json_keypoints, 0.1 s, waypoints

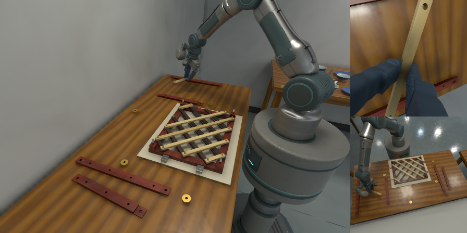R 413 -556 99, 18 -24 -95, 55 -78 30, 14. Base. Camera 522 604 576, -3 -83 -56, -100 2 2
{"arm": {"points": [392.3, -526.9, 213.6, 404.0, -542.6, 94.1, 422.6, -568.9, 104.1]}, "base": [0.0, 0.0, 0.000]}

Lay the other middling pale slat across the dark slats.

{"arm": {"points": [380.4, -477.6, 213.3, 402.1, -485.6, 94.7, 427.3, -496.3, 103.5]}, "base": [-0.2, -0.3, 0.000]}
